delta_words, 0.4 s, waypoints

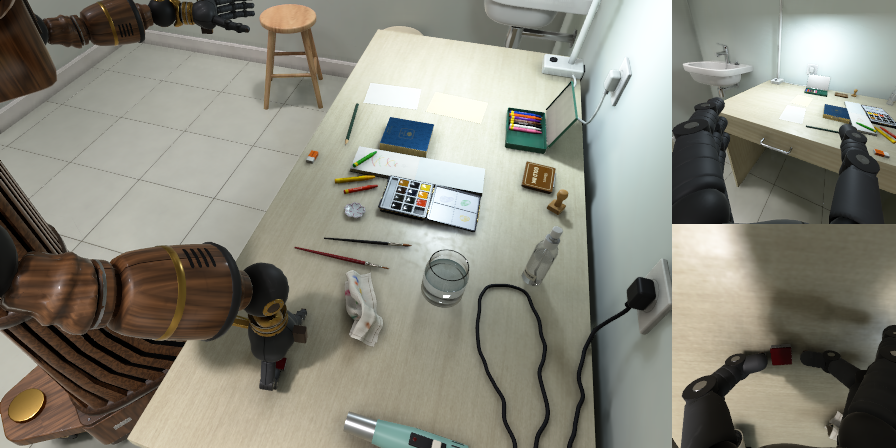R -109 769 359, 0 100 0, 16 0 99, 34, tips 0 -27 129, 23 103 129, 0 25 130, -23 101 131. L -258 549 1288, 100 8 4, 4 1 -100, 126, tips 0 76 145, 23 -74 147, 0 -74 147, -23 -74 147. Camera 1599, -1 74 67, 100 1 0

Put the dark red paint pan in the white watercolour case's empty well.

R right 0 ccw 1 close 10t500505500i500500501m500495500r500501499 L left 3
